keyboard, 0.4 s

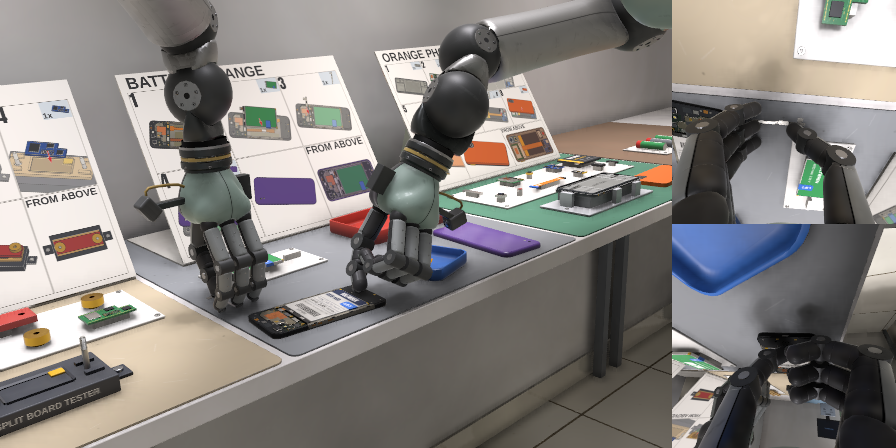R 15 294 784, -51 84 -17, 50 14 -85, 0, tips 0 0 145, 23 11 108, 0 11 108, -23 11 108. L -157 299 800, 1 100 -3, -65 3 76, 30, tips 0 12 144, 23 -34 146, 0 -35 147, -23 -34 147. Camera 318, -2 27 96, 100 6 0

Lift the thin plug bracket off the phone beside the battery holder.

L> z11 thumb 0 1 0 middle 0 -7 0
